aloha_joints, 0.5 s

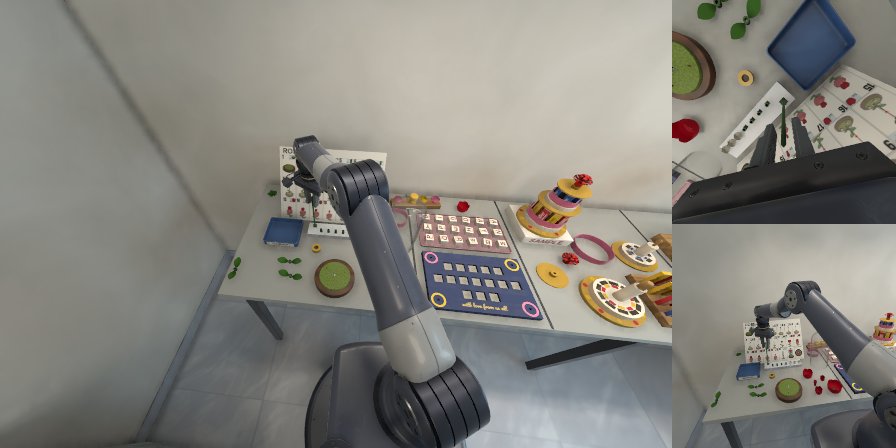R joints -29 66 37 0 77 -121, 624 311 161, 0 0 -100, 50 87 0, 24. Torso joints 538. Base. Head 6 50. Camera 18 162 779, 63 6 -77, 10 -100 0
[-0.501, 1.152, 0.640, 0.004, 1.346, -2.116, 0.22, 0.538, 0.000, 0.000, 0.000, 0.099, 0.878]

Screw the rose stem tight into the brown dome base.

[-0.501, 1.152, 0.638, 0.004, 1.349, -2.116, 0.00, 0.538, 0.000, 0.000, -0.001, 0.100, 0.878]
